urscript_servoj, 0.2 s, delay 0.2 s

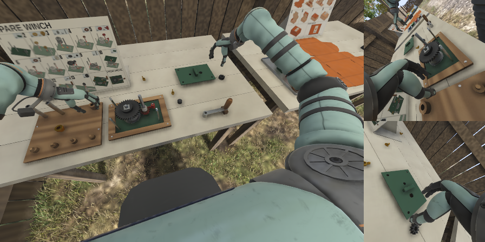R joints 54 66 -28 85 97 -81 28, 601 -347 147, -1 1 -100, 95 33 0, 59, tips 13 3 104, 20 75 106, 5 75 105. L joints 46 60 -27 98 121 -91 -14, 497 236 96, 0 0 -100, -26 96 0, 34, tips 13 -16 105, 20 -63 106, 5 -63 105. Torso joints 241. Base. Camera 129 -21 499, 47 -17 -87, -28 -96 4
servoj([0.9507, 1.1454, -0.4948, 1.4845, 1.6866, -1.4194, 0.4811]) # right
rq_move(67) # right
set_thumb([0.013, 0.003, 0.104]) # right
set_index([0.020, 0.075, 0.106]) # right
set_middle([0.005, 0.075, 0.105]) # right
servoj([0.8034, 1.0529, -0.4628, 1.7088, 2.1201, -1.5798, -0.2366]) # left
rq_move(146) # left
set_thumb([0.013, -0.016, 0.105]) # left
set_index([0.020, -0.063, 0.106]) # left
set_middle([0.005, -0.063, 0.105]) # left
set_torso([0.241])
set_base([0.000, 0.000, 0.0000])

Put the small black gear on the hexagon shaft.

servoj([0.8629, 1.0900, -0.4690, 1.2586, 1.5812, -1.2507, 0.2942]) # right
rq_move(68) # right
set_thumb([0.013, 0.003, 0.105]) # right
rq_move(147) # left
set_index([0.020, -0.062, 0.106]) # left
set_base([0.000, 0.000, -0.0006])
